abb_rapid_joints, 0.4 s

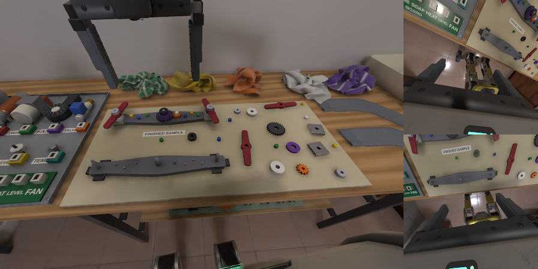R joints 121 11 -84 93 -59 99 -94, 341 19 1153, 0 0 -100, 0 -100 0, 110. L joints 48 106 -20 118 -53 100 -145, 276 369 1122, 7 -26 -96, 14 -95 27, 110. Torso joints 399. Base. Head -10 49. Camera 116 -13 1268, 64 -11 -76, -17 -99 0
T_ROB_R: MoveAbsJ [120.9,11.4,-84.4,93.1,-58.8,99.0,-94.2], vmax, fine, tool0;
T_ROB_R: g_MoveTo 110.0;
T_ROB_L: MoveAbsJ [47.8,106.3,-19.6,117.7,-53.1,99.6,-145.4], vmax, fine, tool0;
T_ROB_L: g_MoveTo 110.0;
Set_torso [398.9];
Set_base [0.0,0.0,0.0];
Set_head [-9.7,49.4];

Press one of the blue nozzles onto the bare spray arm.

T_ROB_L: MoveAbsJ [58.9,88.4,-36.2,112.1,-63.8,99.4,-140.6], vmax, fine, tool0;
Set_head [-9.6,49.4];
